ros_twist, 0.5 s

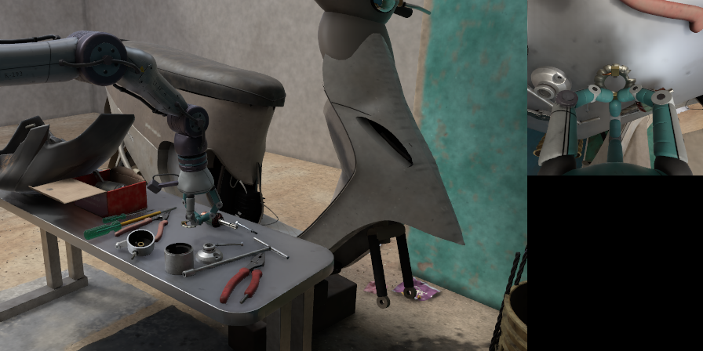R 563 -59 490, 10 -1 -99, 91 42 9, 6, tips 0 -10 111, 9 5 111, -7 4 111. Camera -156 -843 932, 73 61 -30, 65 -76 1

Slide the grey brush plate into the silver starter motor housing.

twist: {linear: {x: -0.136, y: 0.007, z: 0.043}, angular: {x: 0.12, y: -0.10, z: -1.08}}
gripper: {position: 0.000}
thumb: {thumb_x: 0.000, thumb_y: 0.000, thumb_z: 0.000}
index: {index_x: 0.000, index_y: 0.000, index_z: 0.000}
middle: {middle_x: 0.000, middle_y: 0.000, middle_z: 0.000}
